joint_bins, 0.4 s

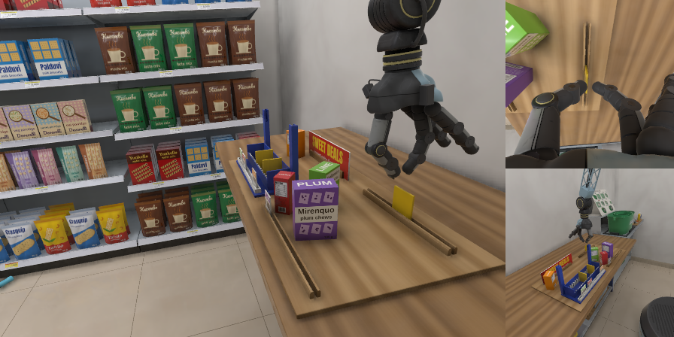R joints -1 76 -12 81 25 20 -8, 793 -110 918, 8 -7 -99, 95 -29 9, 8, tips 0 -17 176, 30 125 157, 0 15 178, -30 125 157. Torso joints 877. Camera 303 -426 1126, 44 83 -36, 87 -49 -7

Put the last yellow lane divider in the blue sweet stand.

129 133 128 123 128 129 129 13 128 128 128 128 128 128 128 128 128 128 128 128 128
